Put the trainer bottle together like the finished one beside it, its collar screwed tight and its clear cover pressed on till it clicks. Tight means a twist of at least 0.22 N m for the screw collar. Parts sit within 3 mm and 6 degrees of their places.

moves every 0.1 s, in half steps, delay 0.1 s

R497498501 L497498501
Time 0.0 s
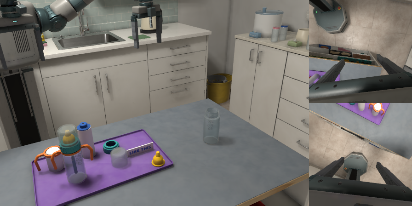C526 R375575493500600500426500433128e316520434 L492577558500600500574500567128e457495635

B501502500
B505507500
B509514500
B514521500
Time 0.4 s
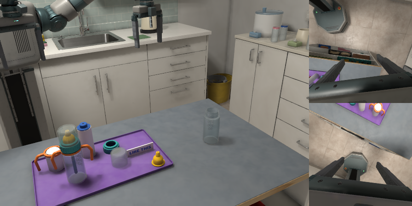C526 R377574493500600500426500433128e318520434 L494576559500600500574500567128e458495635

B518528500
B523534500
B527539500
B530544499
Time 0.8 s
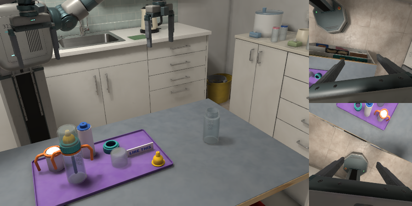C526 R392575496500600500426500433128e331521436 L510577561500600500574500567128e472495637

L497498501 B532549499
B535552500
B537555500
B538558500
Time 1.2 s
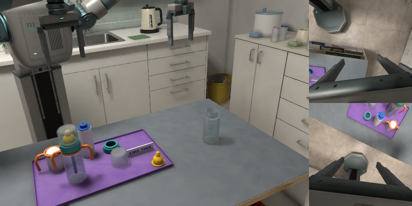C526 R418574499500600500426500433128e356520439 L535577564500600500574500567128e496495640

B539559499
B540559500
B539559500
B538558500
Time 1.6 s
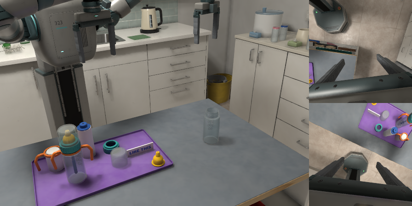C526 R448575504500600500426500433128e386520444 L566577569500600500574500567128e526495644

B537555499
B535552500
B533549500
B530545500
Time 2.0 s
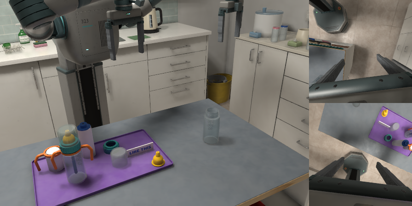C526 R476575508500600500426500433128e414520448 L594577573500600500574500567128e555495649

B527540499
B523534500
B518528500
B514522500
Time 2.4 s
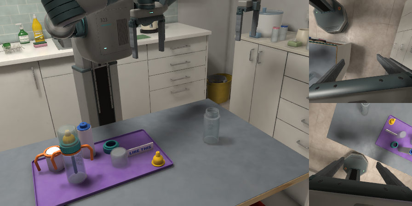C526 R496575510500600500426500433128e435520451 L614577575499600500574500567128e576494651

B510515499
B505508500
hold
hold
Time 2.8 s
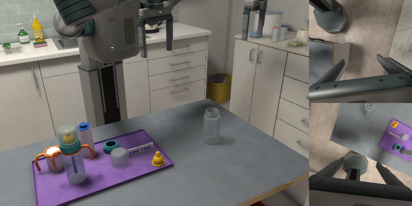C526 R503575511500600500426500433128e443520452 L620577576499600500575500567128e584494653

hold
hold
hold
hold
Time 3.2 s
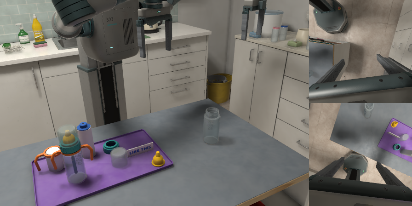C526 R502575511500600500426500433128e443520452 L619577576500600500575500567128e584495653

hold
hold
R487486491500504500497 L485506515500496500500
R475478478501510498493 L476516533501492498500
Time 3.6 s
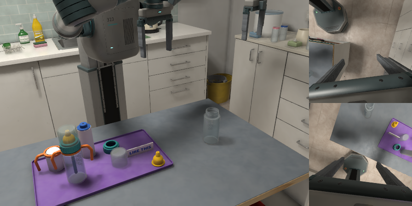C526 R502575511500600500426500433128e443520452 L619577576500600500574500567128e584495653

R452480454501522498500 L462532559501484498500
R427492432500532500496 L448544581500478500497
R410508414500544500500 L437552598500472500500
R402518403500554500495e359524466 L430558606500470500500
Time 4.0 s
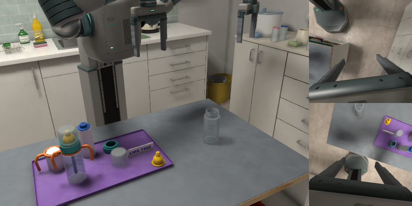C526 R494572504500600500418500443117e434520449 L614583586500600500568500573125e583497662

R402524403500562500500e357526474 L430558606500470500500
R406524405499564502496e360524482 L432558602502472501497
R420520421499558502500 L443548585502476501500e484610598
R437516439499546502500 L455538567502482501500e491610572
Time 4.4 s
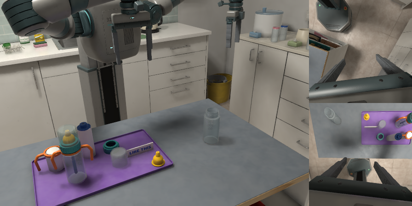C526 R479576488501600501403501474108e410524444 L603592603501600500555500584122e579510682

R452512454500536500500 L467528550502486501500e493594551
R460510461500532500500 L472524544502488501500e487564541
R460510461500530500500 L471522541502490501500e478518533
R454510455499536502496 L467524548502488501500e462458529
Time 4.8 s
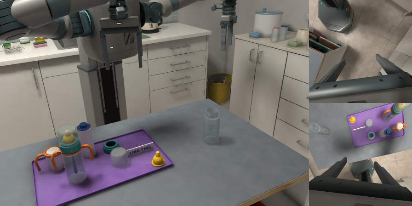C526 R471578480501600501400501496108e396527444 L598598611500600499547500588122e577527694

R441514444499546502500 L457532563502484501500e441406530
R430516431500558500491 L450540578500478500497
R418520420498568499500 L443546578500474500500
R409524411498576499496 L437548571500470500500
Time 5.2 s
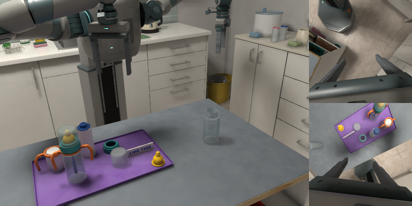C526 R462581470500600501403500523099e384530445 L591604621500600500539500592119e568516699

R404526404499582502500 L441542534502468508500
R401526400499582502495 L446532492505466516500
R410524409499572502500e407526534 L460518452505470521500
R425520424500560500500e427518531 L473508431505476521497
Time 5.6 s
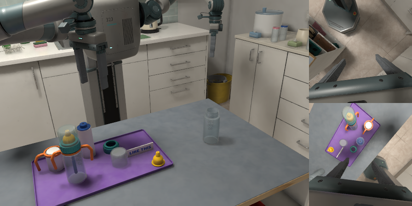C526 R446585454500600501423500564090e366536449 L582610626495600501521500598119e563510702

R436516437500548500500e443514526 L481500424503480520500
R445512446497542501497e455512521 L484498428502482517500e574678467
R455510458497532501500 L486498441501486514500
R465508468497524501500 L489498456501488512500
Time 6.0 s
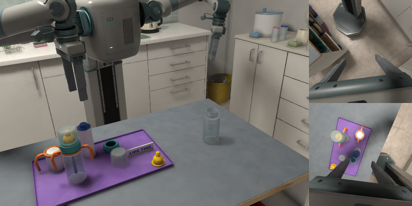C526 R436588443500600501444500583087e354539454 L579611613484599502510500600116e575529696

R473506474500516500500 L494498465500490509500
R475506478500514500500 L495496468499492506500
R474508477500514500500 L493498467499494506500
R474508477500514500500 L491496466501494507500
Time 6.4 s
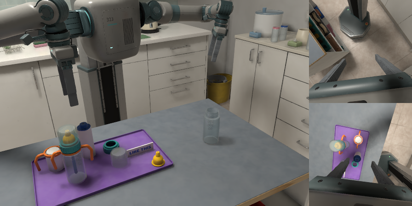C526 R432589439500600501453500588087e351540456 L578610607479598500504500600116e581561690

R474508477500514500500 L493496467501494507500
R473508474500516500495 L493496462501492507497
R457522457497526501500 L489496435500486513497
R438542438497538501500 L483494400499480520500e536564390
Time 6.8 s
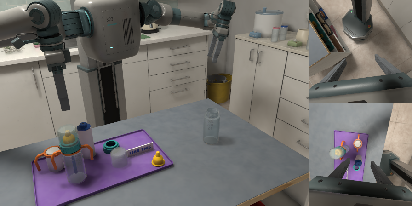C526 R427591434500600501461499592082e348541458 L577610601475597500500500600113e584572682

R432568432500538500500 L478492371498474526500e541542379
R439586440500530500500 L477490356497472528500e542510387
R458600460 L477488352496470529500e538492398
R476604481498508499497 L479488353493468530497e529502398
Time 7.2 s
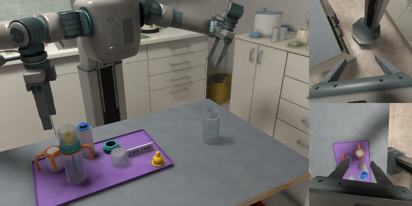C526 R418602424500600501480499598082e342544461 L574609580462592495485500599113e591580664

R489592494498502499497 L479488353491468529500e519520399
R496572500 L479488353489468528500
R499542502 L479488351488468527500
L479488351488468527497
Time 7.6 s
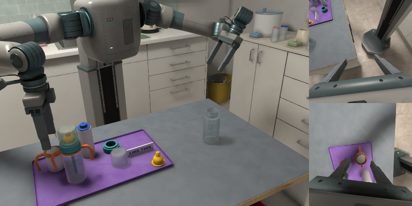C526 R415617422500600500482500598079e340548463 L570607555449584484469499595110e595581647

L482490350485468528500
L482488350483468527500
L485488349481468526500
L485486349482468525500
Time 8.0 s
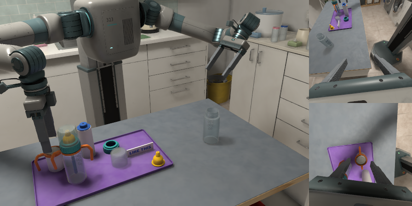C526 R415619422501600500482500598079e340548463 L567605530440574469453499588107e594588631

L487488350481468524500
L487488350481466524496
L489488349479466523500
L488488351479468523500
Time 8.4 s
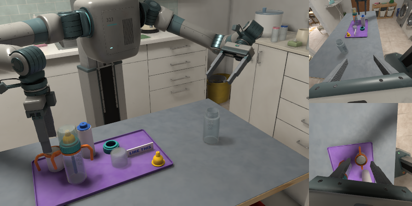C526 R415619422501600500482500598079e340548463 L564603505438561452438499579103e591594617

L487494350477468522500
L482504355476468519500
L478518366480472517500
L473532384483478511497
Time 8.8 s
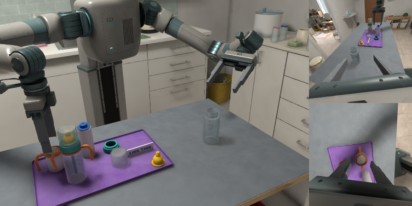C526 R415619422501600500482500598079e340548463 L561603480441547435426500567103e585600603

L473538413489486508500
L478538443
L486526470
hold
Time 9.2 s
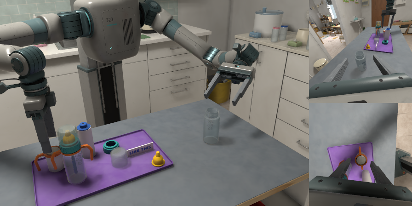C526 R415619422501600500481500598079e340548463 L557608466443541429422500562100e578606594

hold
hold
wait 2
L501498503
hold
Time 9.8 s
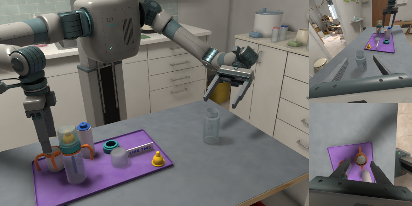C526 R415619422501600500482500598079e340548463 L556610465444541428421500561100e577607593

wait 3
R500496504 L500496504
hold
hold
R500496504 L500496504
hold
hold
R502516505500500500497 L496510498
R502534505 L491524491500500500497
R502548505500500500494 L482546479
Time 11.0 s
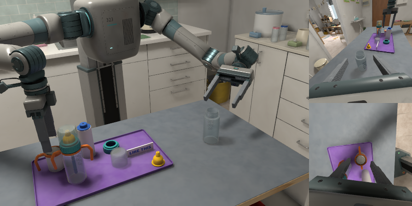C526 R415619422501600500482500598078e340548463 L557610465444541428421500561100e577607593

R503546504 L476564469
R501532503 L470580463
L467590460
L469590461
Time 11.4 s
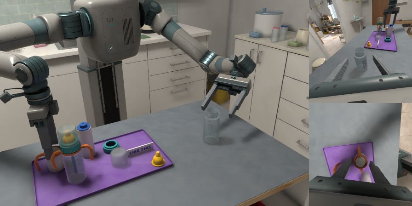C526 R416627423501600500482500598072e341549463 L553619460444541428421500562097e572611590

L471582464498500499476
L478564473
L485546481
L492524489
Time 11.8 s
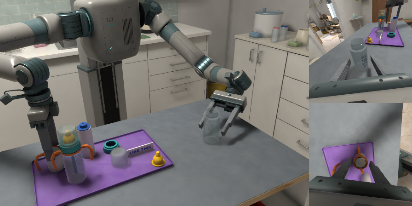C526 R416628423501600500482500598072e341550463 L548633454443541428421500562073e565616584

hold
hold
hold
R501498503499500502482 L498498504500500500481
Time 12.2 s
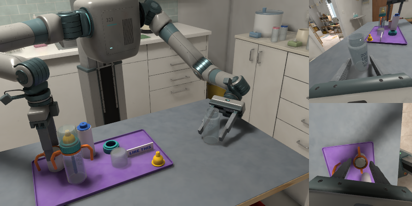C526 R416628423501600500481500598072e341550463 L547637452444541428421500562073e563617583

hold
hold
R501498503500500500500 L501498503
hold
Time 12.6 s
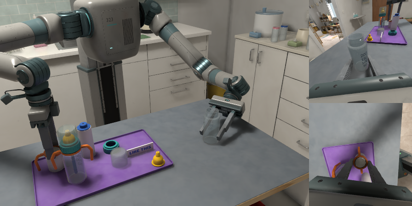C526 R416628423500600500482500598057e341550462 L547637452444541428421500562057e563617583

R499498502500500500496 L501498503500500500496
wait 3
R501478503
R501456503
R501420503
R500392504
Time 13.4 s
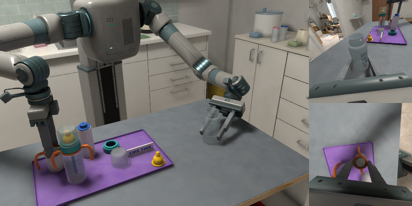C526 R416625423500600500482500598057e341549463 L547637452444541428421500562057e563617583

R506372506e509474496
R517364507500498500500e521470486
R541368513e539468473
R565380519e562464460
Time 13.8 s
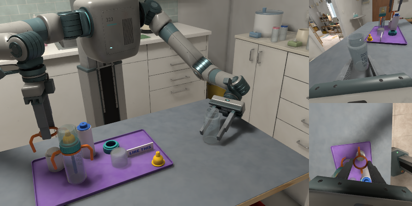C526 R417606423501600500481500598057e341546462 L547637452444541428421500562057e563616583

R591400525502498501500
R611422530500496500500
R625446533
R632464536
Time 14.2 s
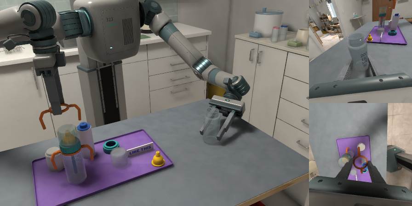C526 R430589426500600500480500598057e352540456 L547637452444541428421500562057e563617583

R637478536500498500500e617470454
R639488537
R639492537500498500500
R640494536
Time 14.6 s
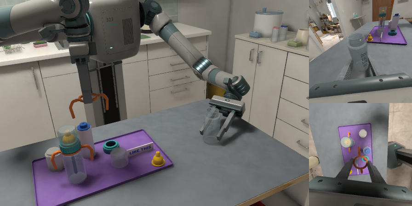C526 R452585431500600500479500598057e370535448 L547637452444541428421500562057e563617583

R640496536499498497500
R639496537499496497500
R639496537e633484489
R639496537e638482496
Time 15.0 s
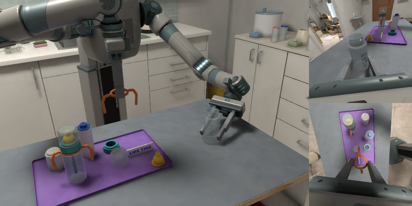C526 R475584437500600500478500597057e391532443 L547637452444541428421500562057e563617583

R641496537500498500500
R640496536
R639496537498498499500
R639496537498498499500
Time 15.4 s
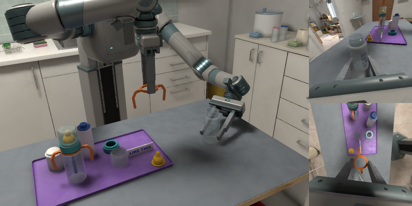C526 R498584442500600501476499597057e414529443 L547637452444541428421500562057e563617583

R639498537
R639504537499498497500
R635516536
R632532534499496497500
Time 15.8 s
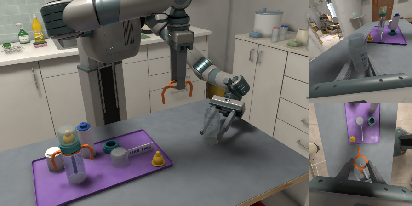C526 R521584448499600501475499597057e437529448 L547637452444541428421500562057e563617583

R619552532
R603570528
R577586521
R554594513
